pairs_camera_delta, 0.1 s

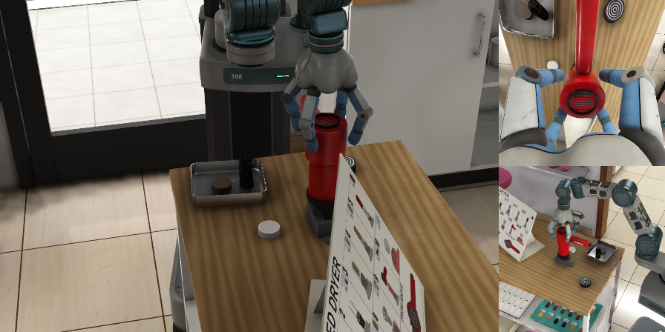R 137 -66 1387, 6 84 53, 86 23 -46, 87, tips 0 -53 157, 53 0 157, 0 53 157, -53 0 157. Base. Camera 901, -3 -84 -53

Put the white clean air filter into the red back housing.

position x=+0 y=+0 z=+1 rotation rx=+0.1 ry=+0.0 rz=+0.0 grip=+5 thumb thumb_x=+0 thumb_y=-2 thumb_z=+1 index index_x=+2 index_y=+0 index_z=+0 middle middle_x=+0 middle_y=+3 middle_z=+0 ring ring_x=-3 ring_y=+0 ring_z=+0 | base forward=+0 left=+0 turn_left=+0.0
